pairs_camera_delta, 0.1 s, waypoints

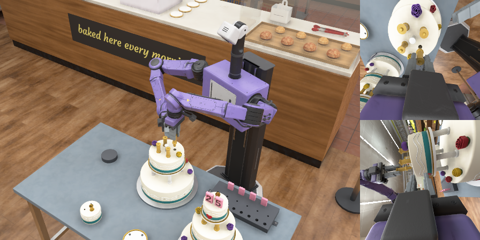R -64 70 1950, 11 61 -78, 0 79 62, 22. L -25 73 1765, -1 78 62, 54 -52 66, 22. Base. Camera 2202, 1 -79 -62

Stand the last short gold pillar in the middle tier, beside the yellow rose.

R: position x=+0 y=+0 z=-1 rotation rx=+0.2 ry=+0.0 rz=+0.1 | L: position x=+0 y=+30 z=+23 rotation rx=-0.2 ry=+0.3 rz=+0.4 grip=-22 | base forward=+0 left=+0 turn_left=+0.0
